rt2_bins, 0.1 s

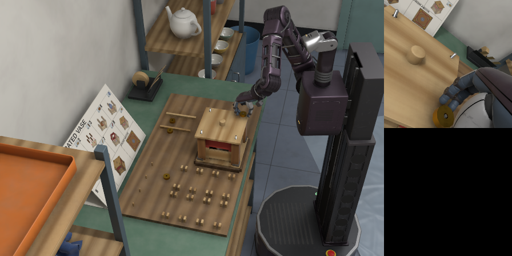R 352 34 190, 1 0 -100, 88 -48 0, 31, tips 11 18 105, 21 61 106, 4 61 106, -8 36 48, -19 35 43. Base. Camera 491 1536 1468, 3 -74 -67, -100 -1 -4

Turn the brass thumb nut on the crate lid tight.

0 128 128 128 128 128 168 148 129 129 128 128 128 128 129 128 128 128 128 128 128 128 129 128 128 128
